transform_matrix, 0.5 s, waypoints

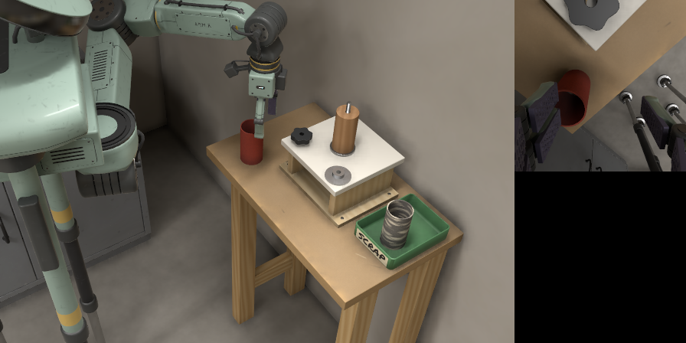R 577 139 944, 0 -1 -100, -44 -90 1, 76. Base. Camera 254 -955 1897, 20 69 -70, 97 -26 2
matrix: 0.898 -0.440 0.000 0.577 -0.440 -0.898 -0.006 0.139 0.003 0.005 -1.000 0.944; gripper: 0.076
base: 0.000 0.000 0.000

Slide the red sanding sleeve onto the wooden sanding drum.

matrix: 0.898 -0.440 -0.003 0.565 -0.440 -0.898 0.000 0.203 -0.002 0.001 -1.000 0.938
